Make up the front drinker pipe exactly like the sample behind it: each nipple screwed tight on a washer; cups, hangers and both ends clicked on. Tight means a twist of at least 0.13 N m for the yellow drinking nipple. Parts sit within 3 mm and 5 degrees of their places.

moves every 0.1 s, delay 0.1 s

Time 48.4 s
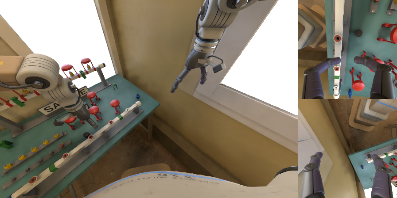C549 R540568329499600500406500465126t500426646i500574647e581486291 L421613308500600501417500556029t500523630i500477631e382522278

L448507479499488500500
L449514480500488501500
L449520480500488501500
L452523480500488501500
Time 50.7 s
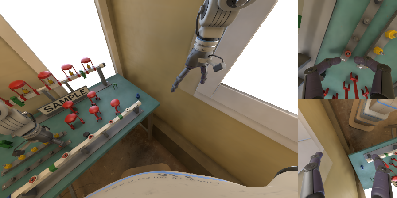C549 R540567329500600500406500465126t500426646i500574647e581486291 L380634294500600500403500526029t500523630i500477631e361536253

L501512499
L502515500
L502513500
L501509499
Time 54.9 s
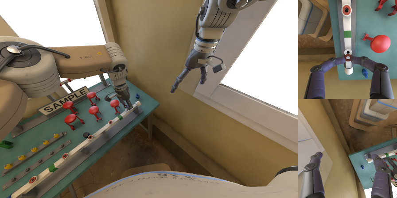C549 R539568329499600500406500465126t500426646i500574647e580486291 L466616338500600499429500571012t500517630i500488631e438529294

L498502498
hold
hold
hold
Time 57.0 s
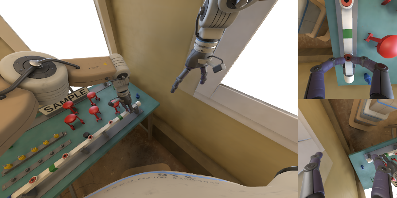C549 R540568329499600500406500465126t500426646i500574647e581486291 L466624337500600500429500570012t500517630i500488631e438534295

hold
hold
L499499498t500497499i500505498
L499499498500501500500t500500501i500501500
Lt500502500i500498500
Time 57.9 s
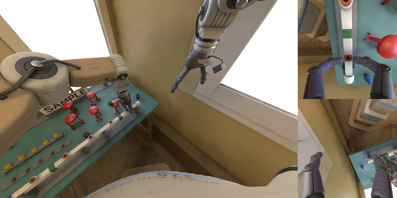C549 R540568329499600500406500465126t500426646i500574647e581486291 L466624338500600500429500571028t500525630i500479631e438534294

L499477498t500499500
L499468497
L499466497t500497500
L499474498
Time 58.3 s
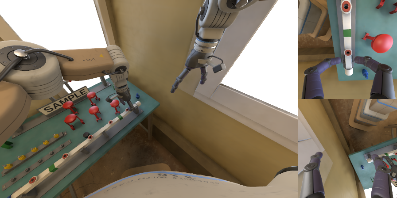C549 R540568329499600500406500465126t500426646i500574647e581486291 L466615338500600500429500571030t500524630i500477631e437529294

L499485498
hold
L499497497
hold
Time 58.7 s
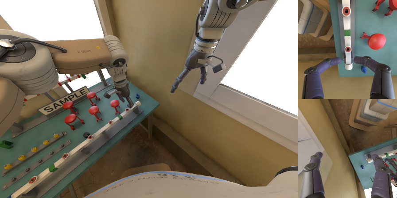C549 R540568329499600500406499465126t500426646i500574647e581486291 L466609338500600500429500571029t500523630i500477631e437524294

hold
hold
Lt500506506i500494506
Lt500519514i500479515
Lt500540516i500461516
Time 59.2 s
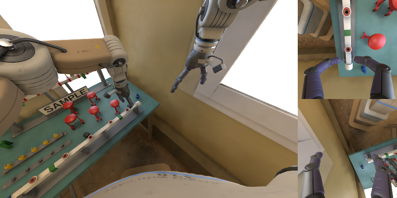C549 R540568329499600500406500465126t500426646i500574647e581486291 L466609337500600500429500571036t500526634i500474634e437524294

Lt500539510i500457509
Lt500531501i500469501
Lt500515498
hold
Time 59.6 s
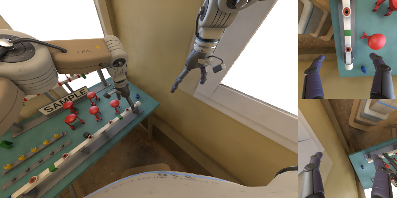C549 R540568329499600500406500465126t500426646i500574647e581486291 L466609337500600500429500571126t500572646i500427647e437524294

hold
L489499495500498500500t500495500i500506500
L477499491500497500500t500486500i500512500e473494501
L463499487500495499500i500512500e458493500
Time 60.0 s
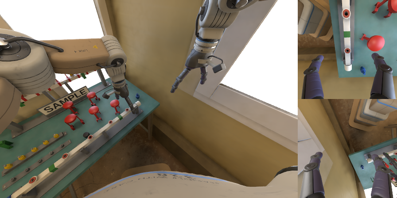C549 R539568329499600500406499465126t500426646i500574647e580486291 L463609337499600500428500570124t500571646i500430647e435524294

L454499483500493499500t500491500i500511500e449495497
L450499481500493500500t500494500i500511500e448496493
L448498480500493500500i500511500
L448498481500492500500t500495500i500511500
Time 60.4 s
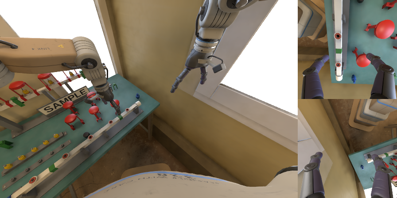C549 R540568329499600500406500465126t500426646i500574647e581486291 L443609330500600501421500562093t500557646i500447647e409521291

L447499481500492500500t500494500i500511500
L449499481499492500500t500493500i500511500
L449499481499493500500t500492500i500512500
L449499481499493501500t500492500i500512500
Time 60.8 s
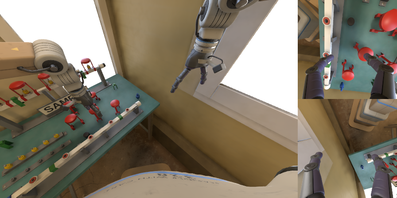C549 R540568329499600500406500465126t500426646i500574647e581486291 L423609324501600500415500553076t500550646i500458647e394521285

L449499481500492501500t500492500i500512500
L448500481500492500500t500492500i500512500e470500474
L448502481500492500500t500492500i500511500
L451505483500493501500t500489500i500506500
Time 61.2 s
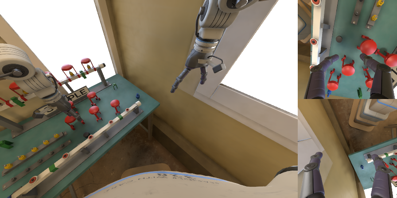C549 R540568329499600500406500465126t500426646i500574647e581486291 L399610316501600500409500542049t500539646i500473647e375521271

L451510482500492501500t500488500i500504500
L452516483500492501500t500488500
L455520483500493500500t500498499i500506498
L459521484500493500500t500495500i500501500
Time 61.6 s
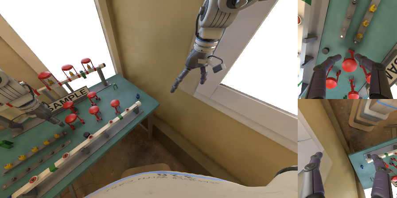C549 R540568329499600500406500465126t500426646i500574647e581486291 L378617309501600500405501532031t500526646i500478647e366526261

L465518487500494501500t500497500
L476518491500496501500
L486517495500497501500
L494514497
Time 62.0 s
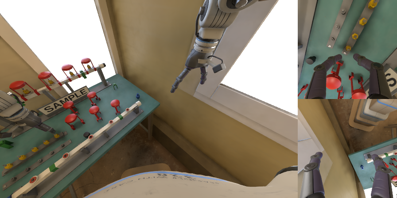C549 R540568329500600500406500465126t500426646i500574647e582486291 L367625306500600500403500526028t500523646i500478647e364531258

L499510498
L501506499
L502502499
hold
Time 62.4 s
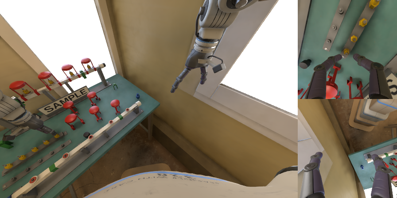C549 R540568329500600500406500465126t500426646i500574647e582486291 L367629306500600500403500526028t500523646i500478647e364533258

L501498499
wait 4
L503498499
L504498500
hold
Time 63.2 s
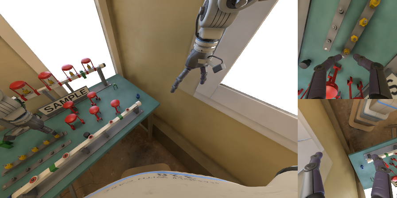C549 R540568329500600500406500465126t500426646i500574647e581486291 L367629306500600500403500526028t500523646i500478647e364533258

hold
hold
L502506500
L503515500500501500500
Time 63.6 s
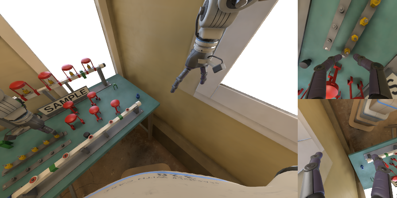C549 R540568329500600500406500465126t500426646i500574647e581486291 L367630306500600500403500526028t500523646i500478647e364533259

L503519500
L502518499
L502512499
L501505499
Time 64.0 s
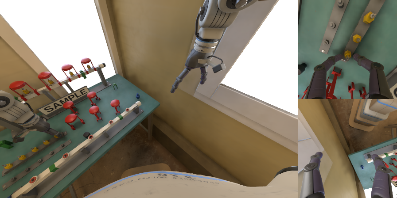C549 R540568329500600500406500465126t500426646i500574647e581486291 L368638306500600499404500526028t500523646i500478647e365537261

L501501499
hold
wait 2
L500498498t500495500i500506500
hold
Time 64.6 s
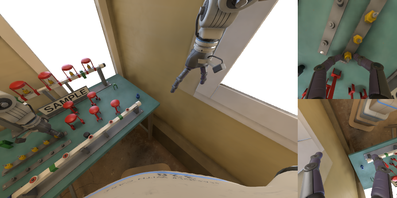C549 R540568329500600500406500465126t500426646i500574647e581486291 L368638306500600500404500526028t500523646i500478647e365538261

L500498498t500494500i500506500
Lt500495500i500501500
Lt500495500i500500499
Lt500496498i500508497
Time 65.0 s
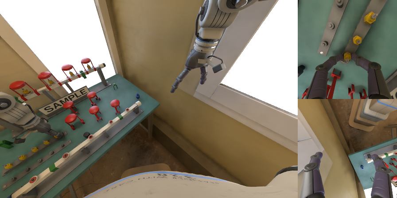C549 R540568329500600500406500465126t500426646i500574647e581486291 L367638306500600500404500526020t500517647i500481648e365538261

Lt500492496i500515494
Lt500488494i500522491
Lt500487494i500523491
L501496499
L501488499
L502479499
L507473501501501500500t500491497i500516494
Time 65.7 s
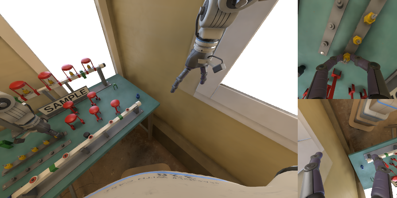C549 R540568329500600500406500465126t500426646i500574647e582486291 L368637306500600500404500527012t500514645i500485646e365537260

L513470503500502500500t500495499i500509497
L524466507500504500500t500496499i500507498
L535462511500506500500t500494498i500508497
L541460513500508500500t500492497i500510497
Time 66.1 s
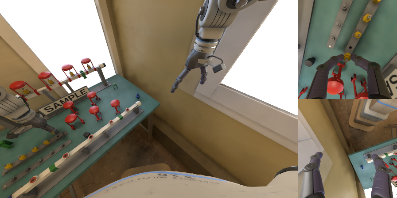C549 R540568329500600500406500465126t500426646i500574647e582486291 L372625308500600500404500530014t500515646i500485646e365532259

L542463513499508500500t500491496i500512495e518476521
L545468514499507500500t500490496i500514495e523475525
L548474515499507500500t500489495i500516493e527478527
L553482517500508500500t500489495i500517493e532482530
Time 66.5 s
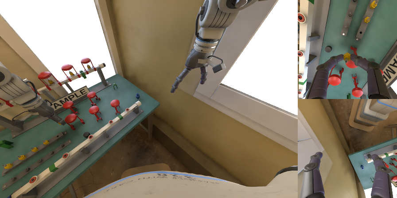C549 R540568329500600500406500465126t500426646i500574647e581486291 L389611313500600500408499540013t500514645i500485646e371522266

L554490517500508500500t500488495e535486530
L555495517500508499500
L555497517500508499500
L554498517500507499500
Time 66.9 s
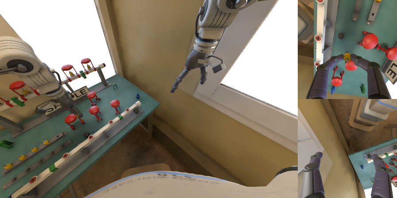C549 R540568329500600500406500465126t500426646i500574647e581486291 L414606321499600500414500551012t500514645i500485646e388516281

L554499517500507500500
L555499517500507500500
L554499517501507499500
L554499518501508499500
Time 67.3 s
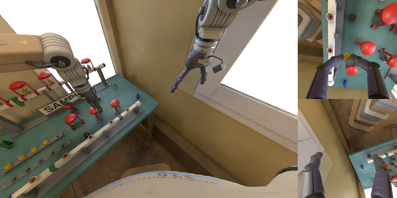C549 R540568329500600500406500465126t500426646i500574647e581486291 L434606327499600499419500559012t500514645i500485646e402517288

L552499517501508500500
L553499516500507500500
L549501515500506500500
L533507510501505499500
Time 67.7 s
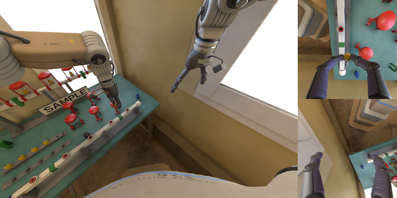C549 R540568329500600500406500465126t500426646i500574647e581486291 L459606336499600499427500568012t500514645i500485646e432521293

L517513505
L505512501
L500507499501500500500
hold
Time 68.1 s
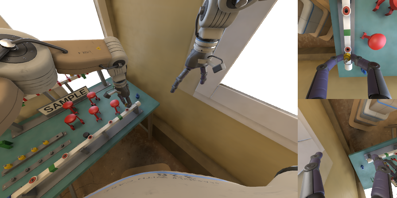C549 R539568329499600500406500465126t500426646i500574647e581486291 L466611338500600500429500570012t500514645i500485646e437525294

hold
hold
hold
hold
